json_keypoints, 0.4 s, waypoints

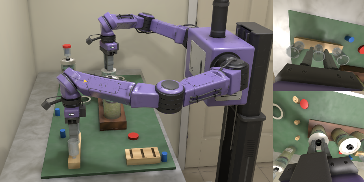R 493 -188 186, 0 0 -100, -33 94 0, 21. L 649 245 87, 0 0 -100, -2 -100 0, 35. Base. Camera 584 1337 735, -13 -91 -40, -99 14 1
{"right": {"points": [492.8, -188.3, 306.0, 499.5, -207.6, 186.0, 486.0, -169.2, 186.0]}, "left": {"points": [649.5, 244.4, 207.4, 648.8, 217.3, 87.3, 649.8, 272.4, 87.5]}, "base": [0.0, 0.0, 0.000]}

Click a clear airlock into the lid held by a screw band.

{"right": {"points": [493.5, -188.1, 306.5, 502.2, -213.6, 186.5, 484.8, -162.8, 186.4]}, "left": {"points": [644.3, 232.6, 259.9, 643.9, 222.7, 139.8, 644.3, 243.2, 139.9]}}
